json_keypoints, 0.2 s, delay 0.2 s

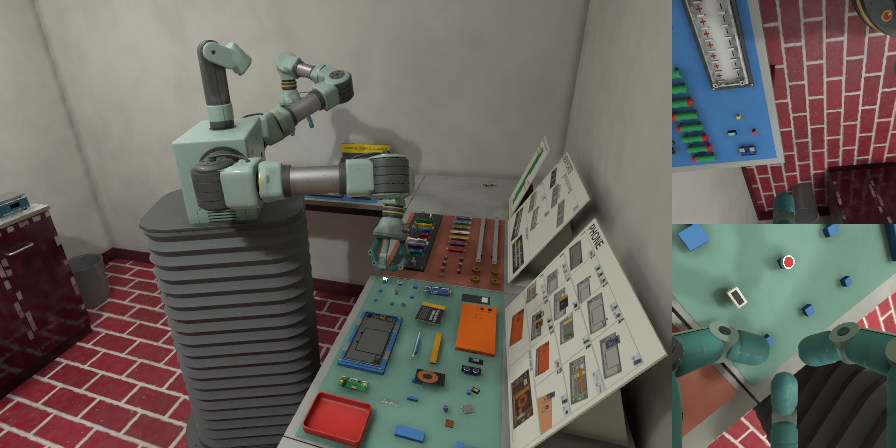R 427 -89 844, -20 -41 -89, -96 -9 26, 22, tips 0 -19 133, 16 10 132, -16 10 132. L 165 590 1122, 0 0 -100, 0 -100 0, 142, tips 0 82 147, 71 -41 147, -71 -41 147. Base. Camera 281 -1075 1450, 1 91 -42, 100 -4 -6
{"right": {"points": [451.2, -39.0, 950.3, 447.1, -86.8, 838.3, 407.1, -90.6, 849.2], "thumb": [0.0, -18.9, 132.6], "index": [16.1, 9.6, 132.3], "middle": [-16.2, 9.5, 132.4]}, "left": {"points": [164.9, 590.0, 1241.6, 164.6, 508.7, 1121.8, 164.6, 670.8, 1121.5], "thumb": [0.0, 82.0, 146.6], "index": [71.1, -41.1, 146.5], "middle": [-71.1, -41.0, 146.5]}, "base": [0.0, 0.0, 0.000]}

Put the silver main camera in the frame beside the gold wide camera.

{"right": {"points": [456.9, -11.0, 932.7, 451.6, -64.2, 823.3, 411.3, -65.8, 834.0], "thumb": [0.0, -18.8, 132.6], "index": [16.2, 9.6, 132.2], "middle": [-16.2, 10.1, 132.4]}, "left": {"points": [164.8, 589.2, 1242.1, 164.6, 507.9, 1122.3, 164.6, 670.0, 1121.9]}, "base": [0.0, 0.2, 0.000]}
